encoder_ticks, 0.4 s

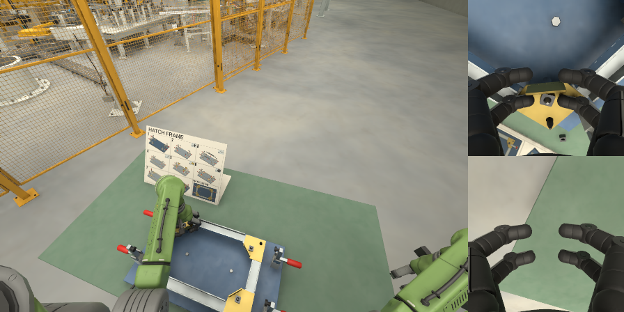R joints 56 -22 70 64 59 -146 -102, 294 -515 990, 0 0 -100, -26 97 0, 29, tips 18 -23 131, 18 22 130, -18 23 130, -18 -22 130. L joints 5 -24 64 62 53 -137 -20, 434 218 928, -8 -3 -100, -39 92 0, 27, tips 18 21 130, 18 -23 130, -18 -22 130, -18 23 130. Torso joints 819. Base. Camera 112 2 1669, 71 5 -70, 6 -100 0
2684,1795,2842,2777,2714,387,883,29,18,-23,131,18,22,130,-18,23,130,-18,-22,130,2101,1779,2778,2754,2653,491,1825,27,18,21,130,18,-23,130,-18,-22,130,-18,23,130,819,0,0,2048

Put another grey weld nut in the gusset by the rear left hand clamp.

2685,1795,2843,2777,2715,386,882,29,18,-23,131,18,23,130,-18,22,130,-18,-22,130,2109,1845,2798,2638,2733,387,1780,29,18,22,131,18,-23,130,-18,-22,131,-18,23,130,819,0,0,2048
